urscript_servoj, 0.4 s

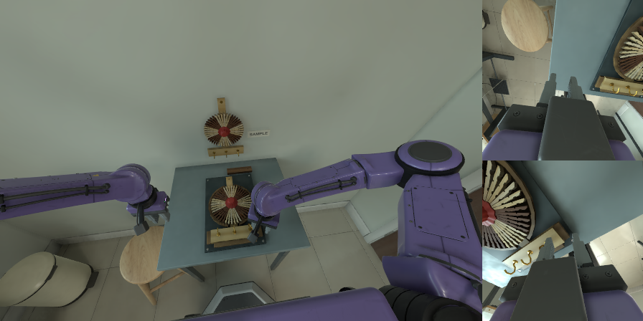R joints 104 42 60 131 -73 -79 135, 341 -112 863, 0 1 -100, -41 -91 -1, 38. L joints 144 49 28 130 -54 -69 77, 391 226 931, 1 0 -100, 0 -100 0, 27. Torso joints 745. Base. Camera 129 -11 1461, 67 -9 -73, -13 -99 0
servoj([1.8157, 0.7247, 1.0410, 2.2873, -1.2796, -1.3834, 2.3537]) # right
rq_move(151) # right
servoj([2.5068, 0.8625, 0.4899, 2.2672, -0.9475, -1.2026, 1.3371]) # left
rq_move(183) # left
set_torso([0.745])
set_base([0.000, 0.000, 0.0000])

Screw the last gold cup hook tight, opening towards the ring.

servoj([1.7790, 0.6213, 1.0764, 2.2860, -1.2907, -1.3934, 2.4111]) # right
servoj([2.4977, 0.8610, 0.4881, 2.2662, -0.9591, -1.1941, 1.3380]) # left
set_torso([0.748])
set_base([0.000, 0.000, 0.0001])
